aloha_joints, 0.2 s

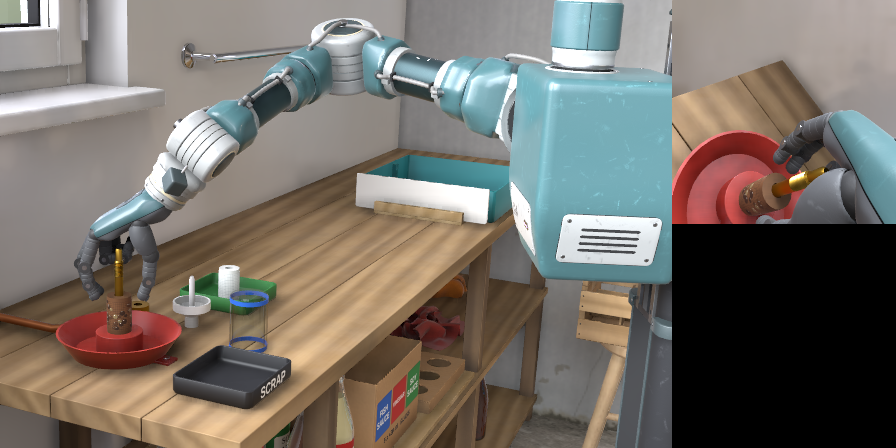R joints 102 42 -116 104 55 -56 76, 603 -120 88, 1 -1 -100, 100 1 1, 46, tips 15 16 124, 24 78 125, 7 77 125, -10 40 66, -21 39 60. Torso joints 621. Base. Camera 306 1106 502, 1 -97 -25, -100 -2 4
[1.775, 0.740, -2.016, 1.812, 0.967, -0.979, 1.326, 0.48, 0.015, 0.016, 0.124, 0.024, 0.078, 0.125, 0.007, 0.077, 0.125, -0.010, 0.040, 0.066, -0.021, 0.039, 0.060, 0.621, 0.000, 0.000, 0.000]

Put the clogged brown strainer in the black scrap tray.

[1.744, 0.734, -2.018, 1.803, 0.932, -0.980, 1.361, 0.35, 0.015, 0.025, 0.124, 0.024, 0.070, 0.125, 0.007, 0.068, 0.125, -0.010, 0.041, 0.066, -0.021, 0.039, 0.060, 0.622, 0.000, 0.000, 0.000]
